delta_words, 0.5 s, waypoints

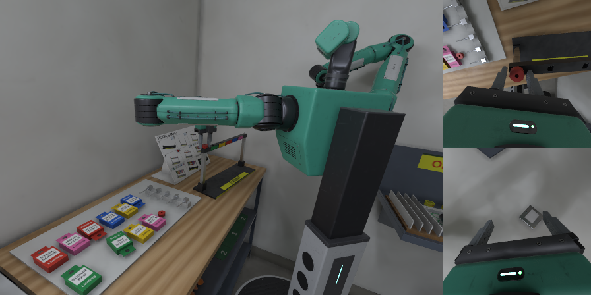R 612 56 1164, 69 57 44, -67 74 9, 110. L -60 336 1035, 0 100 0, 75 0 66, 43. Base. Camera 608, 3 31 95, 100 -9 0

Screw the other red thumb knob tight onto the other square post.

R right 0 tipaway 0 L left 6 up 43 near 8 ccw 4 B500500500
